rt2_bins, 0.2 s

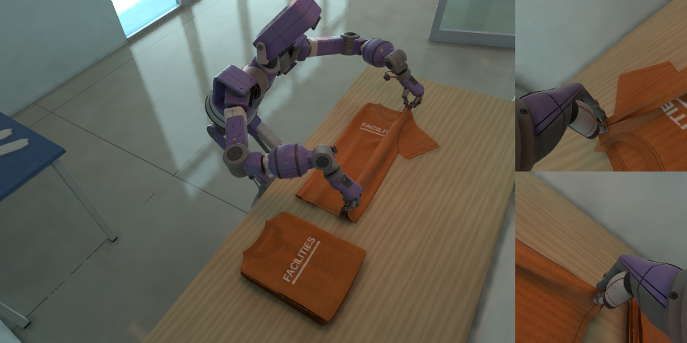R 635 -304 78, 0 0 -100, 100 1 0, 0, tips 15 36 125, 22 51 126, 4 52 127, -12 47 122. L 631 308 78, 0 0 -100, -100 0 0, 1, tips 14 -35 125, 21 -51 126, 4 -52 127, -13 -48 122. Base. Camera 899 -1063 1134, -44 50 -74, 82 57 -10

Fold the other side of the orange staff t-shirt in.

0 128 128 128 128 128 128 255 128 128 128 128 128 128 128 128 128 128 128 128 128 128 128 128 128 128 253 128 128 128 128 128 128 128 128 128 128 128 128 128 128 128
